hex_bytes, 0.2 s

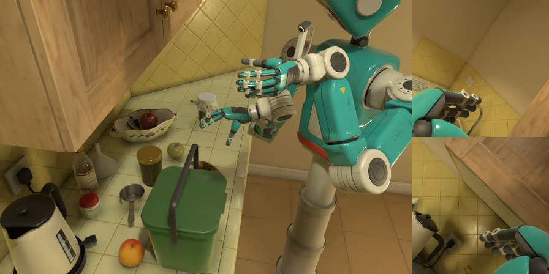R 26 434 619, -61 78 -15, -79 -60 7, 63, tips 10 -8 81, 14 69 82, 3 70 83, -8 70 80, -19 69 68. L 64 216 494, -98 -2 18, 17 5 98, 63, tips 10 8 81, 14 -69 82, 3 -70 83, -8 -70 80, -19 -69 68. Camera 1716, 0 58 81, 100 0 0

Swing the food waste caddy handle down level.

7FF80786080080080006B80083F80D8007C080D8007C08008007C18008007CD819800800800800800800000800800800800800800800800800800800800800800800
